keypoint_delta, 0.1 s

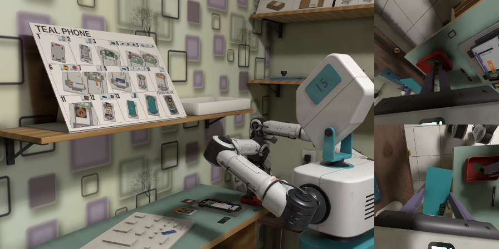R 328 487 1818, 0 100 0, -74 0 -67, 78. L 278 501 1641, 1 87 50, -88 24 -41, 12. Base. Camera 541, 0 13 99, 100 -1 0

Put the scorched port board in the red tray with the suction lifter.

R500499500494501493508501506 L501472501495497499473506490 B500500500
